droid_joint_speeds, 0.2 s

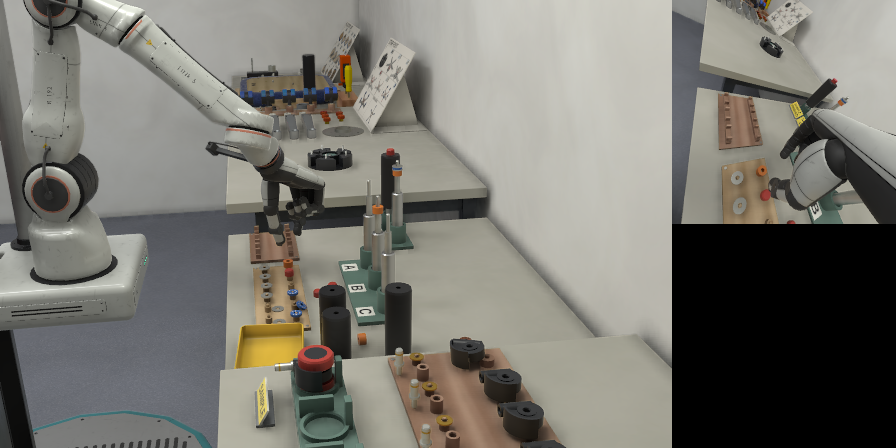R joints 8 2 132 -114 -44 93, 504 65 106, 0 0 -100, 66 75 0, 23, tips 21 36 176, 22 97 178, 9 62 106, -14 57 93, -31 56 85. Torso joints 397. Base. Camera 425 -1483 701, 11 93 -35, 99 -13 -3

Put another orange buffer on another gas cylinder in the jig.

[0.00, 0.10, 0.07, 0.15, 0.11, -0.26, 0.83, 0.000, 0.000, 0.000, 0.000, 0.000, 0.000, 0.000, 0.000, 0.000, 0.000, 0.000, 0.000, 0.000, 0.000, 0.000, 0.000, 0.000, 0.000, 0.00]
